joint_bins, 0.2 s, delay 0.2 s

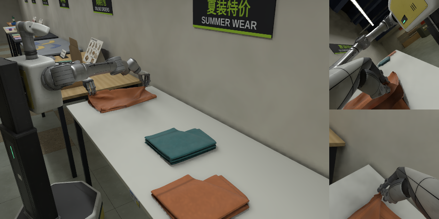R joints 87 13 -101 45 66 -50 76, 880 -9 874, 5 -1 -100, 99 -13 5, 0, tips 21 60 129, 30 62 138, 5 46 130, -11 49 129. L joints 41 67 -46 112 138 -55 -75, 487 159 886, -10 -51 -85, 17 84 -52, 0, tips 17 -40 135, 25 -53 136, 6 -54 136, -11 -51 131. Torso joints 682. Base. Camera -597 -1565 1587, 68 62 -40, 66 -75 -4

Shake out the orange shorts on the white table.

126 125 128 123 128 130 127 0 128 128 128 128 128 128 128 128 128 128 128 128 126 125 128 124 127 126 125 0 128 128 128 128 128 128 128 128 128 128 128 128 128 128 128 128
